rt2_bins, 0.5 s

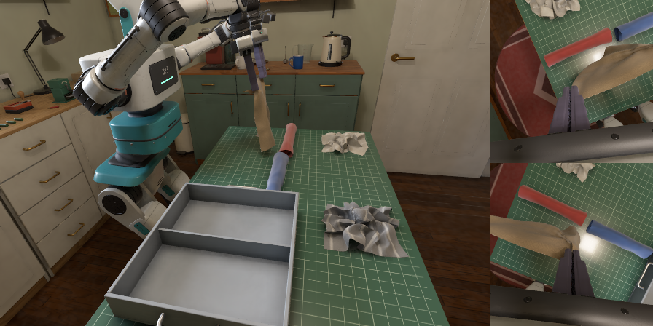R 454 32 270, 20 5 -98, 21 -98 -1, 2. L 463 219 270, 19 -6 -98, -31 -95 0, 2. Base. Camera 589 -904 508, -17 85 -50, 98 17 -5

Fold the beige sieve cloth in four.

0 74 135 144 124 144 123 249 77 135 144 134 143 123 249 128 128 128
